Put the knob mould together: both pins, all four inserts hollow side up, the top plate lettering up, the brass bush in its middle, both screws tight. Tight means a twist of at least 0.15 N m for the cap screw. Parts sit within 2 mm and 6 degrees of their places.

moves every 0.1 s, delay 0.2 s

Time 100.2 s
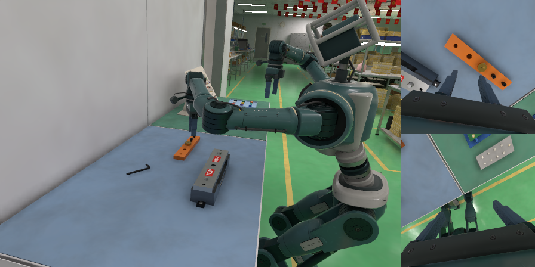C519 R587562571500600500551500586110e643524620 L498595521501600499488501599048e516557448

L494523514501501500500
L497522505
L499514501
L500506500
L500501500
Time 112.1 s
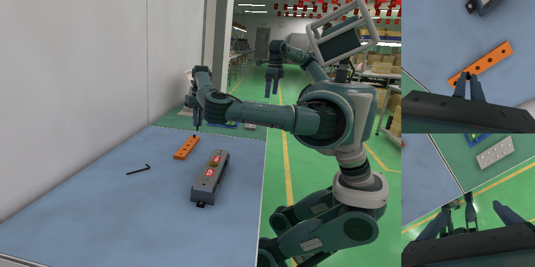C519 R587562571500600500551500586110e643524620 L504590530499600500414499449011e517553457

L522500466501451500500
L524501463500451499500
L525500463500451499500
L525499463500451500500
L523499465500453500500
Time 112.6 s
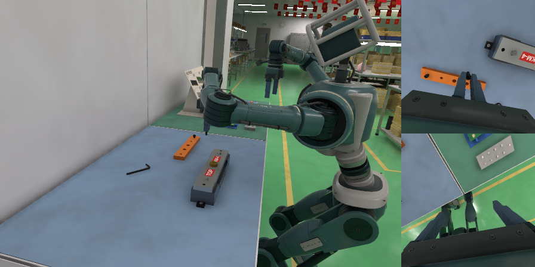C519 R587562571500600500551500586110e643524620 L514590513499600500488500401011e518550439

L520500469500457499500e512496469
L515502478500468499500
L510505486500480500500
L506510492499490499500
L503514495
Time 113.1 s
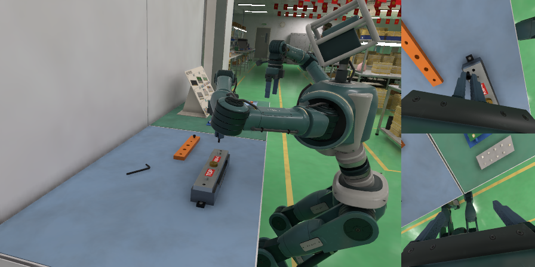C519 R587562571500600500551500586110e643524620 L525590495499600500564501423011e523549421

L501510498500500500500
L500504499
hold
hold
hold
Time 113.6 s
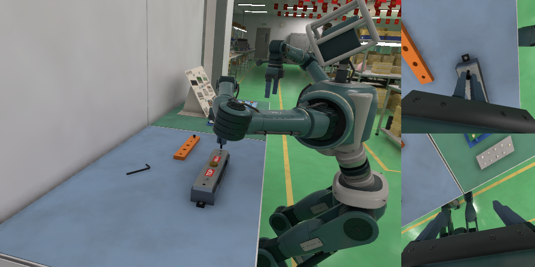C519 R587562571500600500551500586110e643524619 L526595493500600499571500429011e524551418

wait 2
L500501500
L499503500
L499505499
L500505499
L500505500
L500506500
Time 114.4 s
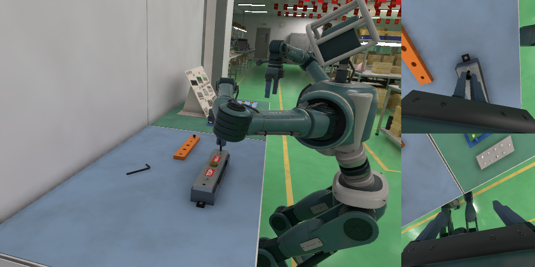C519 R587562571500600500551500586110e643524619 L526597492500600499570500429011e524552418

L500506500
L500505500
L500505500
L500505500
L500504500
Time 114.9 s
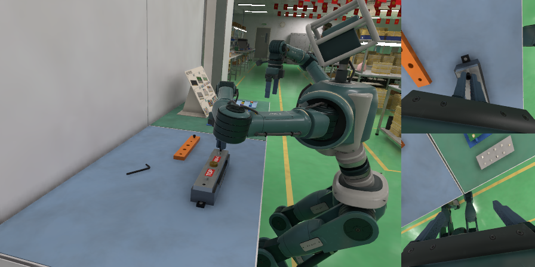C519 R587562571500600500551500586110e643524619 L526600492500600499570500429011e524553418

hold
hold
L500502500500524500500
L500502500500548500500
L500502500500556500500
L500502500500557500500
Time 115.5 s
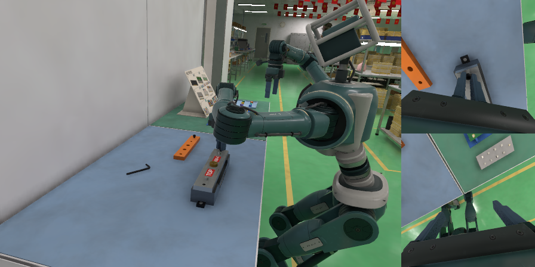C519 R587562571500600500551500586110e643524619 L526600492500600499559500419011e524554418

L500502500500557500500e501500498
L500502500500557500500
L500502500499557500500
L500502500499557500500
L500502500499558499500
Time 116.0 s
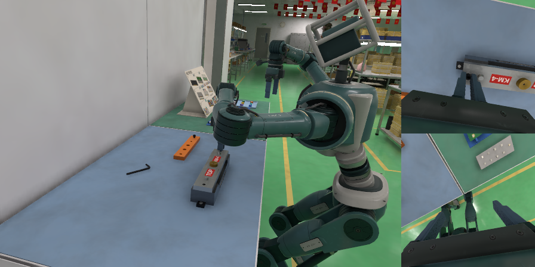C519 R587562571500600500551500586110e643525619 L526601492499600500458500409011e524555417

L500502500499558499500e500499499
L500502500500557500500
L500502500500557500500
L500502500500557499500
L500502500499557499500
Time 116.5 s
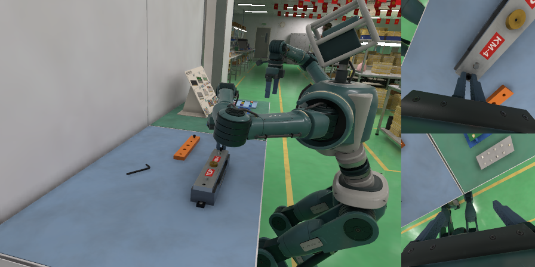C519 R587562571500600500551500586110e643525619 L526601493499600501400499495011e524555417

L500502500499557500500
L500502500500557500500e500501501
L500502500500558499500
L500502500500558499500
L500502500499557500500e499501500
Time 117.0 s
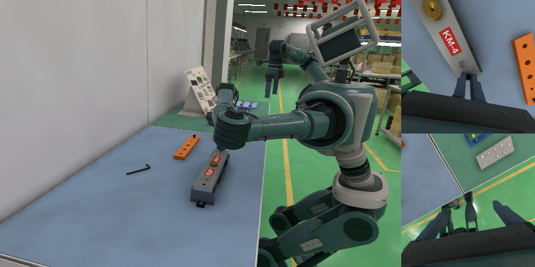C519 R587562571500600500551500586110e643524620 L526601492500600501459499591011e524557417

L500502500499557500500
L500502500499557500500
L500502500500557499500
L500502500500557499500e499500500
L500502500499553500510
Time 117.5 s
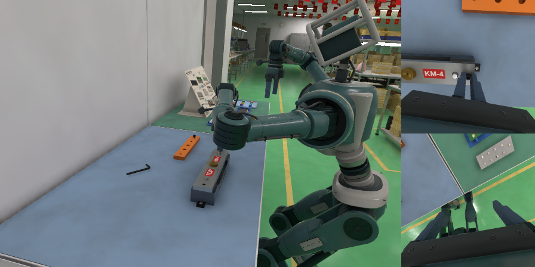C519 R587562571500600500551500586110e643524620 L526601492500600500553500585011e524558418

L500502500499533500508
L500501500500512500500
hold
L500499500500496500500
L499498500500476500500
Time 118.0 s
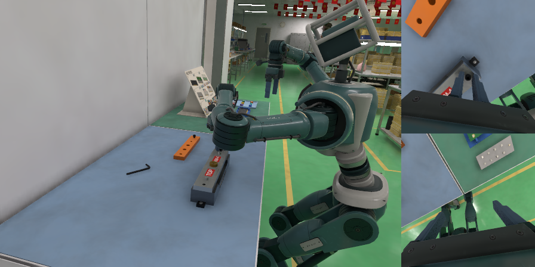C519 R587562571500600500551500586110e643525619 L526601492500600499596500528019e523558418

L499497500501454500500
L500498500501445501500
L500500500500443501500e499497500
L500500500500443500500
L500500500500443500500
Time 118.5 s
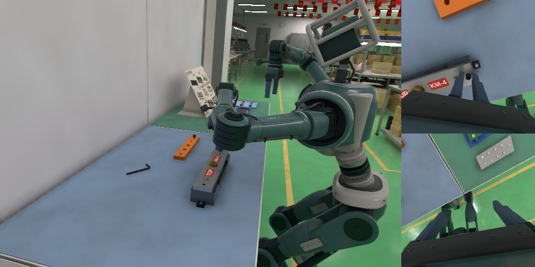C519 R587562571500600500551500586110e643524619 L526600492500600500565500576019e524558418

Re500500499 L500500500500443500500e500497499
L500500500501443500500
L500500500501443500500
L500500500500443500500
L500500501500443500500e500497500
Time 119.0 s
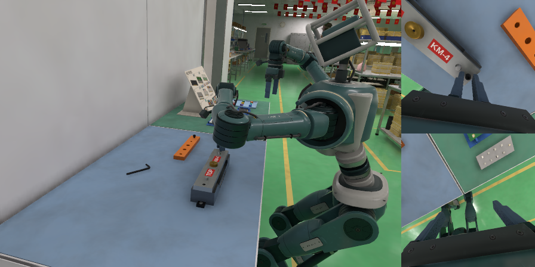C519 R587562571500600500551500586110e643524619 L526600492500600500462500593019e524556418

L500500501500443501500
L500500500500443501500
L500500500501444500500
L500500500501444500500e501497499
L500500500500443500500
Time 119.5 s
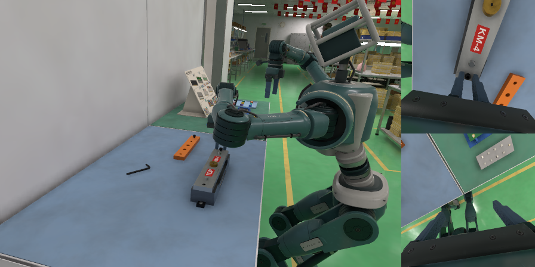C519 R587562571500600500551500586110e643524619 L526600493500600500400500509019e524556418

L500500500500443500500
L500500500500443500500
L500500499500443500500e501496498
L500500500500443500500
L500500500500443501500
